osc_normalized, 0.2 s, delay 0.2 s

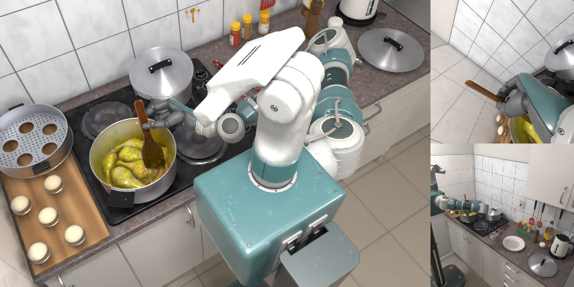R 444 78 290, 12 99 -3, 99 -12 0, 2, tips 14 38 124, 23 54 124, 9 55 124, -10 43 56, -22 42 51. Base. Camera -182 248 1084, 49 -30 -82, -52 -85 -1

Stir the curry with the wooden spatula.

[-0.009, 0.168, 0.003, -0.007, 0.003, -0.263, 1.00, 0.006, 0.001, 0.005, 0.000, 0.000, 0.000, -0.003, 0.008, 0.007, 0.000, 0.000, 0.000, 0.000, 0.000, 0.000, 0.000, 0.000, 0.000]
